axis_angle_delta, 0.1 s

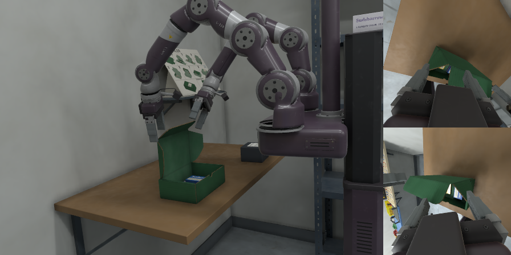R 463 -83 253, 18 57 -80, 20 -82 -54, 94. L 499 152 251, 9 -26 -96, 26 -93 28, 85. Base. Camera -125 1056 433, 47 -87 -16, -88 -46 -8

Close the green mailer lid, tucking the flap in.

right position: 0.9 0.1 -0.4; rotation: 0.48 -0.72 0.50 6.0; gripper: 9.4
left position: 2.0 -0.2 -0.6; rotation: 0.47 0.24 0.85 10.4
base: 0.0 0.0 0.0
